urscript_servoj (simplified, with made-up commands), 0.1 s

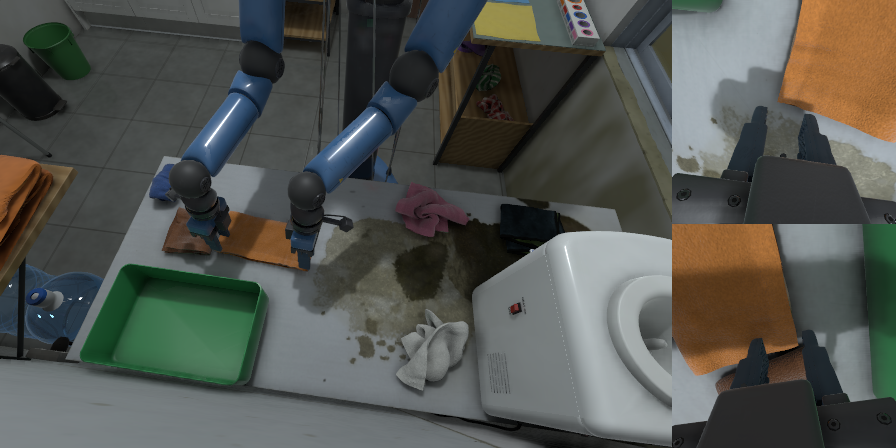R joints 13 14 75 1 -81 -97, 540 -320 810, 14 -1 -99, 98 -11 14, 34. L joints -36 29 51 -9 -68 -55, 556 -91 813, 26 -1 -97, -96 5 -26, 32. Torso joints 753. Base. Camera 823 6 1540, -45 -5 -89, -14 99 2
right: servoj([0.2339, 0.2456, 1.3076, 0.0231, -1.4184, -1.6964])
right: rq_move(162)
left: servoj([-0.6258, 0.5097, 0.8939, -0.1508, -1.1851, -0.9578])
left: rq_move(169)
set_torso([0.753])
set_base([0.000, 0.000, 0.0000])

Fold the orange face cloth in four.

right: servoj([0.2017, 0.2298, 1.3404, 0.0155, -1.4394, -1.5385])
right: rq_move(151)
left: servoj([-0.5831, 0.4037, 1.1109, -0.1475, -1.2862, -0.9862])
set_base([0.000, 0.000, -0.0001])
